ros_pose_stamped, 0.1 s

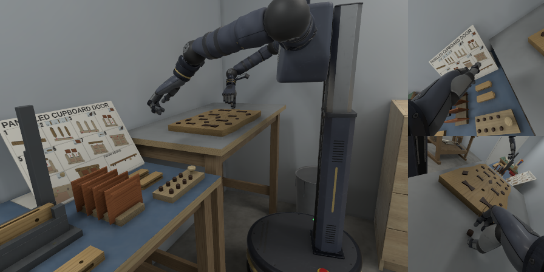R 403 -381 872, -9 2 -100, 5 100 2, 19, tips 16 23 125, 15 70 126, 7 43 74, -10 40 66, -21 39 59. L 467 385 973, 0 0 -100, -100 0 0, 0, tips 64 -96 80, 23 -81 105, 5 -84 111, -13 -78 106, -32 -69 91. Base. Camera 92 1173 1133, 30 -91 -27, -95 -30 -5
right_pose: {position: {x: 0.4034, y: -0.3806, z: 0.8719}, orientation: {x: -0.025, y: -0.999, z: -0.011, w: 0.047}}
right_gripper: {position: 0.0187}
right_thumb: {thumb_x: 0.0156, thumb_y: 0.0232, thumb_z: 0.1246}
right_index: {index_x: 0.0154, index_y: 0.0703, index_z: 0.1258}
right_middle: {middle_x: 0.0067, middle_y: 0.0434, middle_z: 0.0741}
right_ring: {ring_x: -0.0097, ring_y: 0.0402, ring_z: 0.0659}
right_little: {little_x: -0.0210, little_y: 0.0389, little_z: 0.0594}
left_pose: {position: {x: 0.4667, y: 0.3848, z: 0.9729}, orientation: {x: -0.707, y: 0.708, z: 0.001, w: 0.002}}
left_gripper: {position: 0.0000}
left_thumb: {thumb_x: 0.0642, thumb_y: -0.0960, thumb_z: 0.0797}
left_index: {index_x: 0.0232, index_y: -0.0806, index_z: 0.1048}
left_middle: {middle_x: 0.0045, middle_y: -0.0842, middle_z: 0.1108}
left_ring: {ring_x: -0.0134, ring_y: -0.0780, ring_z: 0.1059}
left_little: {little_x: -0.0315, little_y: -0.0686, little_z: 0.0911}
base: {forward: 0.0000, left: 0.0000, turn_left: 0.000}

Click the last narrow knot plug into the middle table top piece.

right_pose: {position: {x: 0.4045, y: -0.3810, z: 0.8711}, orientation: {x: -0.026, y: -0.986, z: -0.013, w: 0.166}}
right_gripper: {position: 0.0183}
right_thumb: {thumb_x: 0.0163, thumb_y: 0.0233, thumb_z: 0.1246}
right_index: {index_x: 0.0153, index_y: 0.0702, index_z: 0.1258}
right_middle: {middle_x: 0.0066, middle_y: 0.0430, middle_z: 0.0737}
right_ring: {ring_x: -0.0098, ring_y: 0.0402, ring_z: 0.0657}
right_little: {little_x: -0.0207, little_y: 0.0389, little_z: 0.0594}
left_pose: {position: {x: 0.4666, y: 0.3849, z: 0.9727}, orientation: {x: -0.707, y: 0.708, z: 0.000, w: 0.002}}
left_thumb: {thumb_x: 0.0636, thumb_y: -0.0965, thumb_z: 0.0792}
left_index: {index_x: 0.0233, index_y: -0.0805, index_z: 0.1048}
left_ring: {ring_x: -0.0134, ring_y: -0.0779, ring_z: 0.1059}
left_little: {little_x: -0.0316, little_y: -0.0692, little_z: 0.0917}
